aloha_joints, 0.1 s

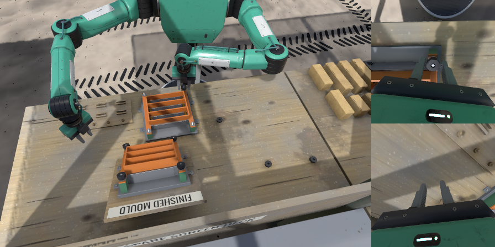R joints 96 48 -100 63 -84 87 -41, 720 -458 117, 0 0 -100, -83 56 0, 31. L joints 90 13 -95 115 88 -86 102, 411 -47 78, 0 1 -100, 1 100 1, 37. Torso joints 597. Base. Camera 1188 -58 953, -54 2 -84, 1 100 1
[1.577, 0.221, -1.655, 2.006, 1.536, -1.498, 1.775, 0.33, 1.681, 0.834, -1.746, 1.104, -1.462, 1.513, -0.710, 0.28, 0.597, 0.000, 0.000, 0.000]

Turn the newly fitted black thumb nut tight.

[1.576, 0.220, -1.656, 2.005, 1.535, -1.498, 1.776, 0.00, 1.681, 0.834, -1.746, 1.104, -1.462, 1.513, -0.710, 0.28, 0.597, 0.000, 0.000, 0.000]
